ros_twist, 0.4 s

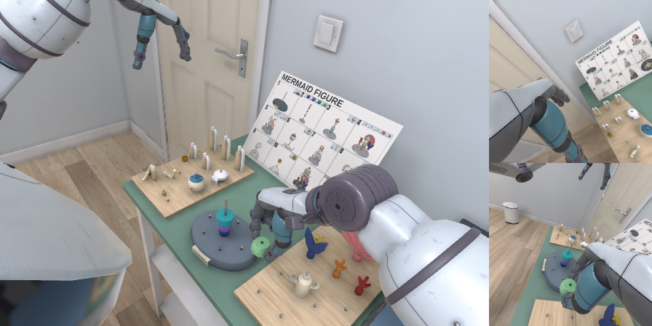R 561 75 112, -19 7 -98, 31 95 1, 20, tips 22 29 153, 23 83 155, 9 55 81. L 636 562 330, 0 0 -100, -100 0 0, 119, tips 21 14 152, 30 -130 154, 6 -130 154. Camera 238 -167 609, 57 56 -60, 74 -67 8

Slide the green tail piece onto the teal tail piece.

right_twist: {linear: {x: 0.003, y: 0.153, z: 0.147}, angular: {x: 0.01, y: -0.02, z: -0.02}}
right_gripper: {position: 0.005}
right_thumb: {thumb_x: 0.000, thumb_y: 0.000, thumb_z: 0.000}
right_index: {index_x: 0.000, index_y: 0.000, index_z: 0.000}
right_middle: {middle_x: 0.000, middle_y: 0.003, middle_z: -0.003}
left_twist: {linear: {x: 0.000, y: 0.000, z: 0.000}, angular: {x: 0.00, y: 0.00, z: 0.00}}
left_gripper: {position: 0.119}
left_thumb: {thumb_x: 0.000, thumb_y: 0.000, thumb_z: 0.000}
left_index: {index_x: 0.000, index_y: 0.000, index_z: 0.000}
left_middle: {middle_x: 0.000, middle_y: 0.000, middle_z: 0.000}
